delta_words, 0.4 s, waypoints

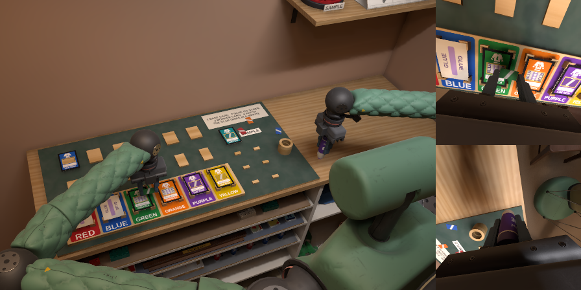R 447 1041 1092, 0 100 0, 39 0 -92, 29. L -147 1097 908, 0 100 1, 93 -1 36, 38. Base. Camera 1163, 5 69 72, 100 -7 0

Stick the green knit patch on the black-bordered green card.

R right 0 close 8 L left 25 down 17 near 16 ccw 2 close 2 B500500500
